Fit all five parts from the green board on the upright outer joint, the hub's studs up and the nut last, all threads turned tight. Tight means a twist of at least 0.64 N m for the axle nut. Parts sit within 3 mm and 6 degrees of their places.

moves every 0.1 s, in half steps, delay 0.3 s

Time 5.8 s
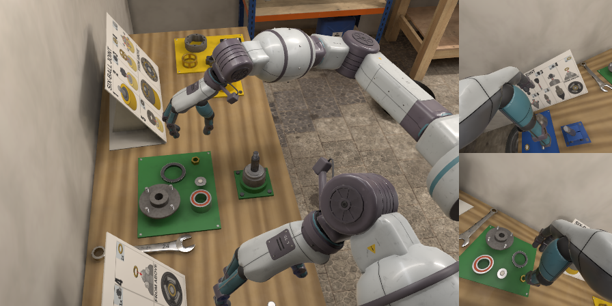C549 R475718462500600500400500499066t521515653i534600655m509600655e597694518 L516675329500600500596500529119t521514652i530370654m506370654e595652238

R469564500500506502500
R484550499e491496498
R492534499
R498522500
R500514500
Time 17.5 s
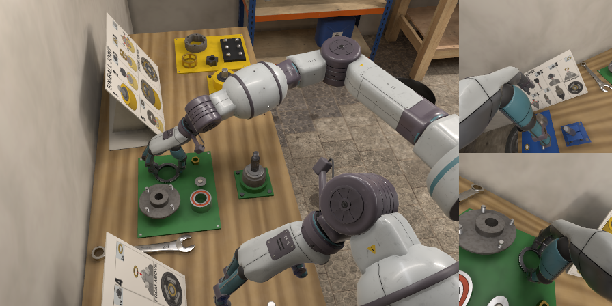C549 R454761461498600500400498506054t521522653i534596655m509597654e584695510 L516675329500600500596500529119t521514652i530370654m506370654e595652238

Rt500504500i500495500
Rt500500499i500495500m500496500
Rt500499500i500495500m500496501
Ri500494500m500496500
Ri500494500m500495500
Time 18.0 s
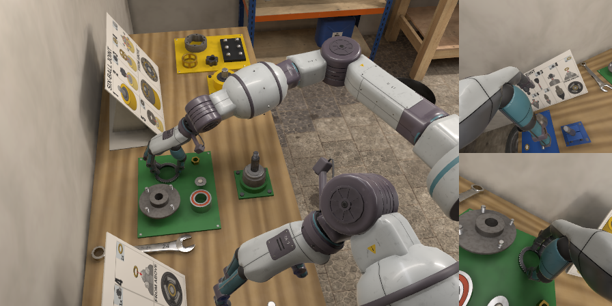C549 R454761461498600500400498506044t521525654i534589655m509590654e584695510 L517675329500600500596500529119t521514652i530370654m506370654e595652238

Ri500494500m500495500
Ri500494500m500495500
Ri500494500m500495500
Ri500494500m500495500
Ri500494500m500495500
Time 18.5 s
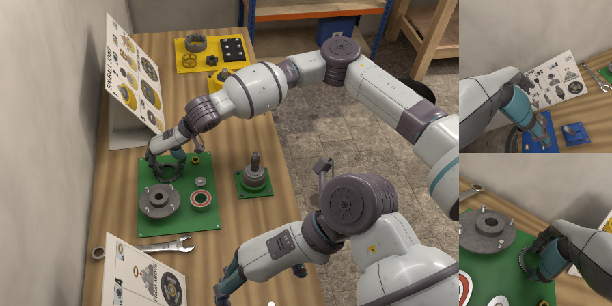C549 R454761462498600500400498506037t521524653i534581655m509583654e584695510 L516675329500600500596500529119t521514652i530370654m506370654e595652238

Ri499494500m500495500
Ri499494500m500495500
Ri500494500m500495500
Ri500494500m500495500
Ri500495500m500495500
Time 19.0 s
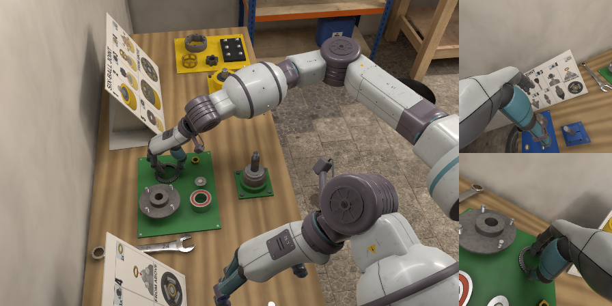C549 R454761462498600500400498506029t521525654i534572655m509575654e584695510 L516675329500600500596500529119t521514652i530370654m506370654e595652238

Rm500495500
Ri500498499m500495500
Rt500509499i500497499m500498499
Rt501518497i499495497m499496497
Rt502524495i498492497m499493496
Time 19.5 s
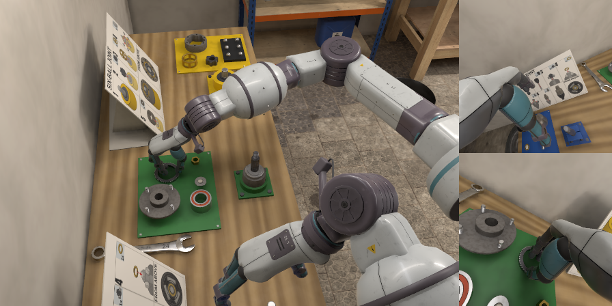C549 R454761462498600500400498506021t521525654i534565655m509568655e584695510 L516675329500600500596500529119t521514652i530370654m506370654e595652238

Rt502521495i498491497
Rt501512497
Rt500506499i499498499m500497500
Rt500499501i500502500m500501502
Rt499496503i501507502m501505504
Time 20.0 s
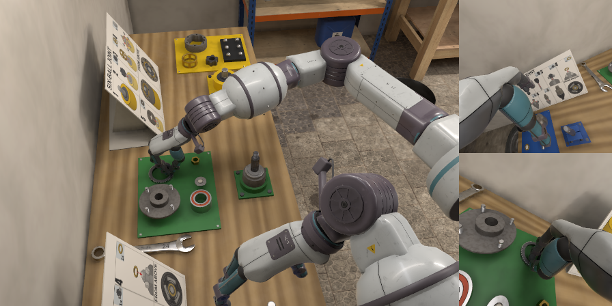C549 R454761462498600500400498506000t522545650i533558653m508560651e584695510 L516675329500600500596500529119t521514652i530370654m506370654e595652238

Rt499499503
Rt499500502
Rt499502501
Rt500504501
Rt500504500
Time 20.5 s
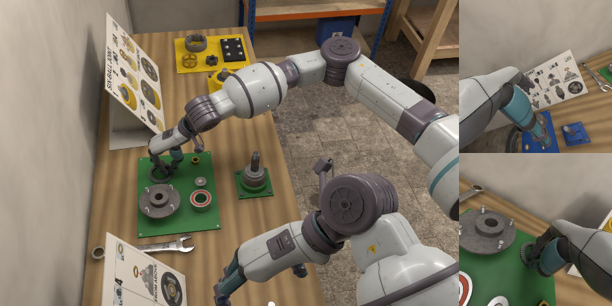C549 R453761461498600500400498506000t522544652i533563654m509563654e584695510 L516675329500600500596500529119t521514652i530370654m506370654e595652238

Rt500505500
Rt500505498i499498499m500499499
Rt501512496i499494498m499495497
Rt502518493i498491497m499492496
R500504502t502518493i498492497m499492496
R500498502t501505497i500502499m500503499
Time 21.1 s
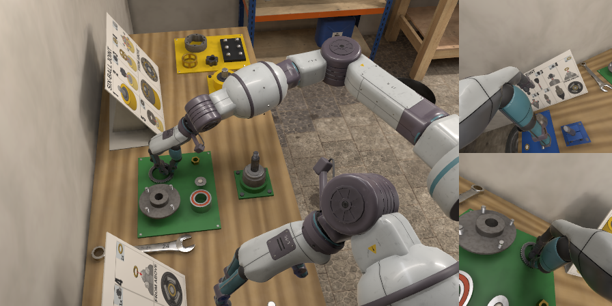C549 R454760461498600500400498506000t522549653i534564655m509564655e584695510 L517675329500600500596500529119t521514652i530370654m506370654e595652238

R500492500t500482501i501522502m501519502
R500488500t499469501i502529501m501533502
R498484500502500500500t499467502i501530501m500526501
R496484499i499518499m499520500
R495486497
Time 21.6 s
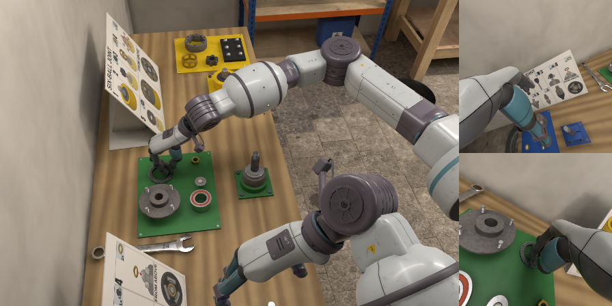C549 R454760462498600500400498506000t522551651i534567654m509567653e584695510 L516675329500600500596500529119t521514652i530370654m506370654e595652238

R494488499m500505500
R490488500502500500500e495506495
R488490500e493504495
R488492500
R487490498
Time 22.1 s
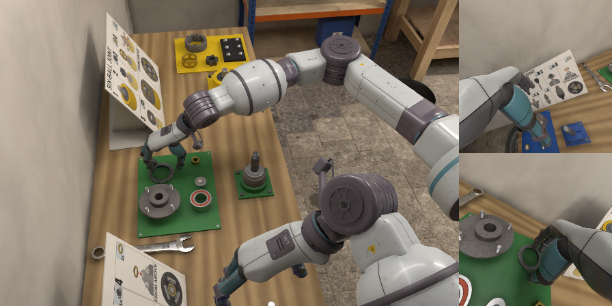C549 R453756461498600501400498506059t521518653i534597655m509598655e584694510 L516675329500600500596500529119t521514652i530370654m506370654e595652238

R489494498
R492498499
R494498501
hold
hold
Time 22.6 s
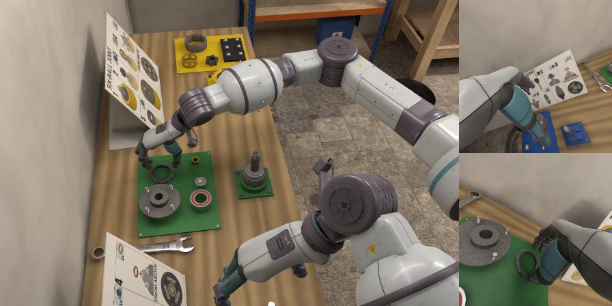C549 R450754461499600502400499506060t521517653i534598655m509598655e581694508 L516675329500600500596500529119t521514652i530370654m506370654e595652238

hold
R498512500
R496522501502500500500
R496528501
R498526500
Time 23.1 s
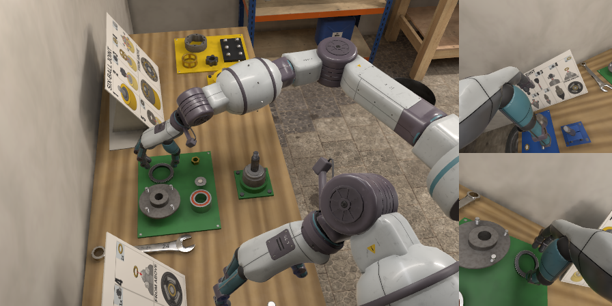C549 R449754461499600502400498506060t521517653i534598655m509598655e580694508 L516675329500600500596500529119t521514652i530370654m506370654e595652238

R500520500
R502512500
R502506500
hold
hold
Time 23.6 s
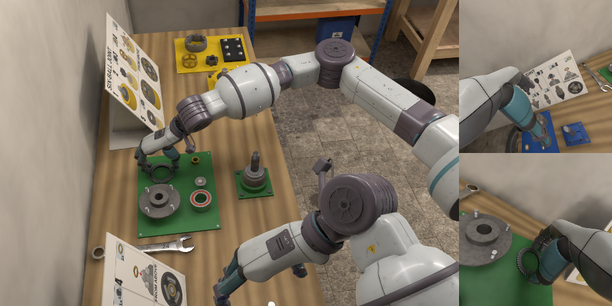C549 R448760462499600503400499506060t521517653i534598655m509598655e579695507 L516675329500600500596500529119t521514652i530370654m506370654e595652238

R500500498
R499500496498500500500
R499500494
R501500496
R501500496
R500502498
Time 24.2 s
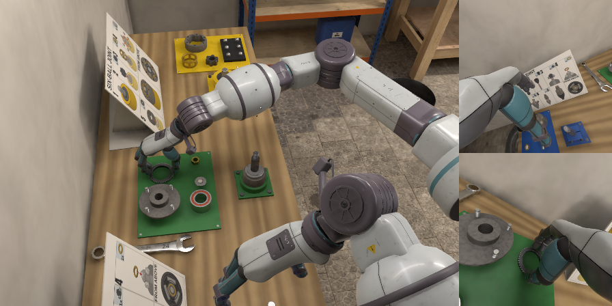C549 R448760461499600502400499506060t521517653i534598655m509598655e580695507 L516675329500600500596500529119t521514652i530370654m506370654e595652238

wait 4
R500502500
hold
hold
Rt500505500i500496500m500496500
Rt500507500i500495500m500495500
Ri500495500m500495500
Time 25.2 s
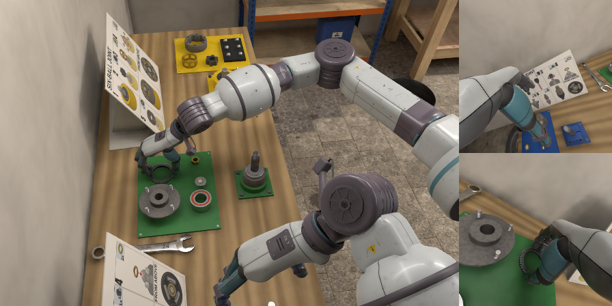C549 R448761460498600502400498506060t521517653i534598655m509598654e579695507 L516675329500600500596500529119t521514652i530370654m506370654e595652238

Rt500505500i500499500m500495500
Rt500499500m500495500
Rm500495500
Rm500495500
Rm500495500
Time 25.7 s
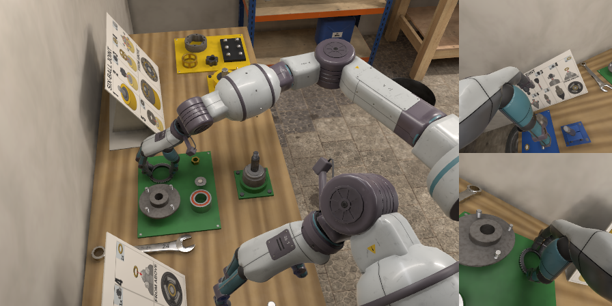C549 R448761460498600502400498506051t521523654i534595655m509592654e579695507 L516675329500600500596500529119t521514652i530370654m506370654e595652238

Rm500495500
Rm500495500
Rm500495500
Rm500495500
Rm500495500
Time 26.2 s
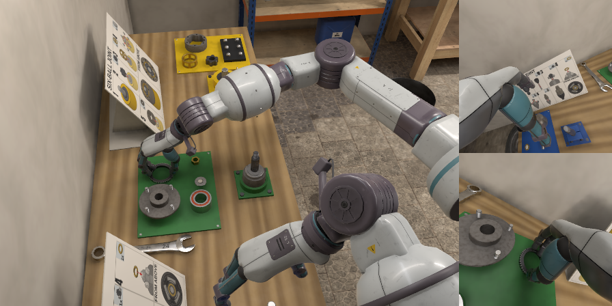C549 R448761460498600502400498506048t521521653i534595655m509584654e579695507 L516675329500600500596500529119t521514652i530370654m506370654e595652238

Rm500495500
Rm500495500
Rm500495500
Rm500495500
Rm500495500
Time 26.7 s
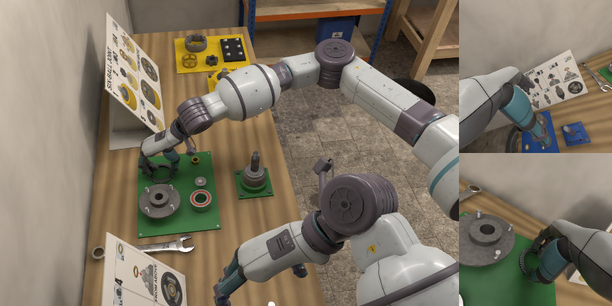C549 R448761460498600502400498506044t521521653i534595655m509576654e579695507 L516675329500600500596500529119t521514652i530370654m506370654e595652238

Rm500495500
Rm500495500
Rm500495500
Rt501507499i500497499m500499499
Rt501509499i500496499
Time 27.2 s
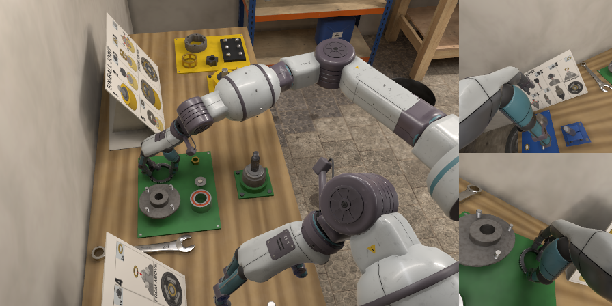C549 R448761460498600502400498506041t521521653i534595655m509569655e579695507 L516675329500600500596500529119t521514652i530370654m506370654e595652238

Rm500501499
R500502500t501508499
Rt500507499i499496500m500498499
Rt500507499m500497499
Rt500507499i500497500
